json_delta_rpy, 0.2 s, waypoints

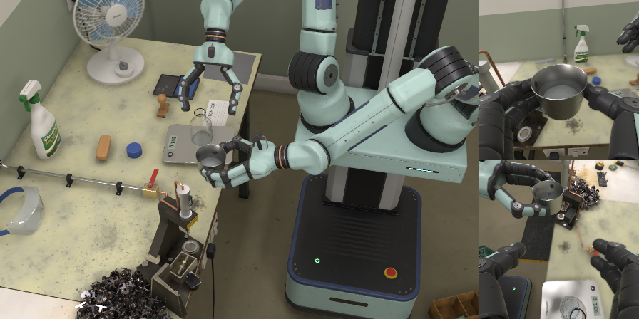R 267 -491 280, 71 5 -70, 6 -100 0, 107, tips 0 -65 176, 15 64 178, -15 65 178. L 437 -437 241, 1 -95 -31, -100 0 -1, 65, tips 0 46 176, 15 -44 178, -15 -40 178. Camera 1532 -130 1476, -66 -14 -73, -20 98 -1

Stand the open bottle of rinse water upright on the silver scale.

{"right": {"position": {"x": 51.3, "y": 18.7, "z": 13.5}, "rotation": {"roll": -0.3, "pitch": 2.5, "yaw": 0.0}, "grip": 0.71, "thumb": {"thumb_x": 0.0, "thumb_y": -0.2, "thumb_z": 0.0}, "index": {"index_x": 0.0, "index_y": 0.1, "index_z": -0.1}, "middle": {"middle_x": 0.0, "middle_y": 0.7, "middle_z": -0.1}}, "left": {"position": {"x": 0.3, "y": 0.2, "z": 0.5}, "grip": 0.33, "thumb": {"thumb_x": 0.0, "thumb_y": -36.7, "thumb_z": -10.8}, "index": {"index_x": 0.0, "index_y": 30.8, "index_z": -7.1}, "middle": {"middle_x": 0.0, "middle_y": 29.8, "middle_z": -8.0}}}
